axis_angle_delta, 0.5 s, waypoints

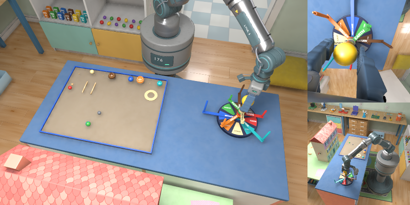R 484 468 159, -1 0 -100, -97 24 1, 63. Base. Camera 1154 190 1009, -54 -14 -83, -22 97 -1

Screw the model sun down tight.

position: 0.9 -3.0 0.0; rotation: 0.00 0.00 1.00 62.6
